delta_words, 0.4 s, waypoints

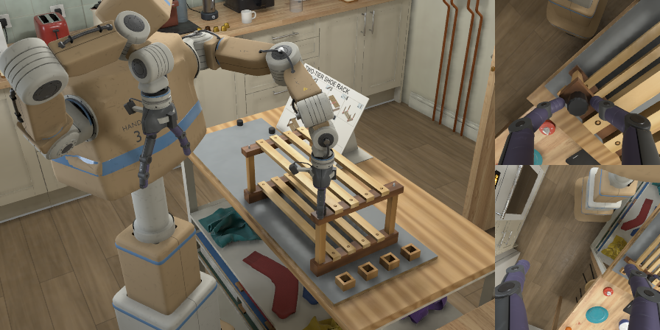R -208 636 1034, 0 100 0, 53 0 85, 126, tips 0 -74 146, 0 74 147. L 156 923 1237, 0 100 1, 17 -1 98, 34, tips 0 26 146, 0 -25 147. Base. Camera 1161, -3 53 85, 100 5 0

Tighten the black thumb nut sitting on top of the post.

R up 1 tipaway 0i500500500 L up 2 near 1 ccw 49 open 1t500500500i500500500
